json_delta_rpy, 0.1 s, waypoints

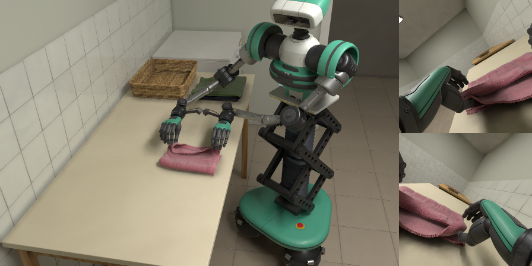R 601 -238 54, 50 43 -75, 67 36 65, 38, tips 15 20 124, 21 73 126, 4 74 125, -13 73 121, -27 76 109. L 492 -73 56, 58 33 -75, -58 -49 -66, 38, tips 15 -21 124, 21 -73 125, 4 -73 125, -13 -74 122, -28 -75 109. Base. Camera 1499 1058 1046, -54 -66 -52, -76 65 -4

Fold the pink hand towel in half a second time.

{"right": {"position": {"x": -10.9, "y": -7.1, "z": 0.5}, "rotation": {"roll": -0.3, "pitch": 0.7, "yaw": 0.1}, "grip": 0.41, "thumb": {"thumb_x": -0.1, "thumb_y": -0.6, "thumb_z": 0.9}, "index": {"index_x": 0.0, "index_y": -0.1, "index_z": 0.0}, "middle": {"middle_x": 0.0, "middle_y": -0.1, "middle_z": 0.0}, "ring": {"ring_x": -0.6, "ring_y": -0.2, "ring_z": 0.9}, "little": {"little_x": 0.1, "little_y": 0.1, "little_z": 0.0}}, "left": {"position": {"x": -10.3, "y": -8.0, "z": 0.5}, "rotation": {"roll": -0.5, "pitch": 0.5, "yaw": 0.0}, "thumb": {"thumb_x": -0.2, "thumb_y": -0.1, "thumb_z": 0.0}, "index": {"index_x": 0.1, "index_y": -0.4, "index_z": 0.1}, "middle": {"middle_x": 0.0, "middle_y": 0.2, "middle_z": -0.1}, "ring": {"ring_x": 0.1, "ring_y": -0.9, "ring_z": -0.1}, "little": {"little_x": 0.1, "little_y": -0.2, "little_z": 0.0}}, "base": {"forward": -0.1, "left": 0.5, "turn_left": 0.0}}
